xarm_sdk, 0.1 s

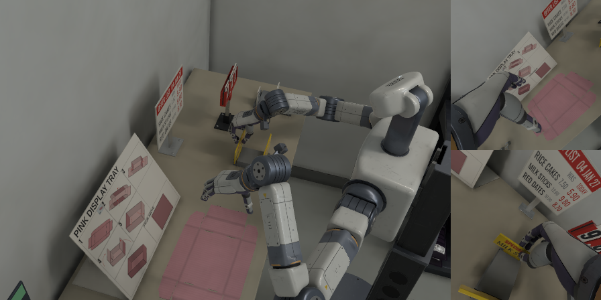R 566 -58 950, 3 1 -100, 96 27 3, 10, tips 15 34 124, 24 58 126, 6 60 125, -10 40 66, -21 39 60. L 368 385 1185, 0 0 -100, -100 0 0, 96, tips 15 12 123, 21 -106 124, 4 -106 125, -13 -107 122, -28 -104 102. Base. Camera -9 1149 2219, 33 -63 -70, -86 -50 4
right.set_servo_cartesian([565.9, -58.4, 950.2, 178.2, -0.1, 105.8])
right.set_gripper_position(88)
right.move_thumb(15.1, 34.1, 124.2)
right.move_index(23.8, 58.3, 125.8)
right.move_middle(5.8, 59.7, 125.0)
right.move_ring(-10.2, 40.5, 65.8)
right.move_little(-21.1, 38.9, 59.6)
left.set_servo_cartesian([368.4, 384.8, 1184.9, -180.0, 0.0, -90.1])
left.set_gripper_position(850)
left.move_thumb(15.0, 12.0, 123.1)
left.move_index(21.1, -105.6, 124.2)
left.move_middle(4.0, -106.2, 125.3)
left.move_ring(-12.6, -106.9, 121.5)
left.move_little(-28.2, -104.4, 102.2)
base.move(0.0, 0.0, 0.0)

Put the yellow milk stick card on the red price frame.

right.set_servo_cartesian([565.8, -58.4, 946.7, 178.1, -0.1, 105.8])
right.set_gripper_position(20)
right.move_thumb(15.1, 38.1, 124.2)
right.move_index(23.8, 52.3, 124.8)
right.move_middle(5.8, 55.7, 125.0)
right.move_ring(-10.3, 40.2, 64.9)
right.move_little(-20.8, 39.1, 59.4)
